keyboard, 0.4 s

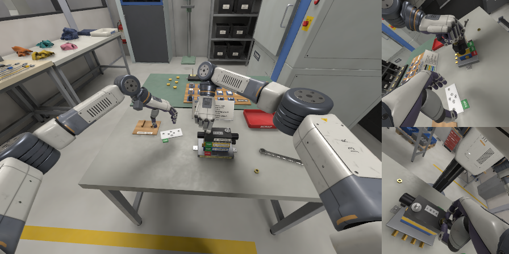R 70 413 431, -1 100 0, -12 0 -99, 5, tips 18 32 106, 18 60 108, 7 45 64, -10 42 57, -22 41 52. L -119 425 485, 0 100 0, -93 0 -37, 70, tips 15 -4 125, 21 -90 126, 4 -90 125, -12 -90 122, -27 -91 109. Base. Head -2 43. Camera 536, 0 68 73, 100 0 0

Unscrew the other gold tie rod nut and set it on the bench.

R> s1 q19 x1 thumb 1 -4 2 index 0 6 2 ring 0 0 1
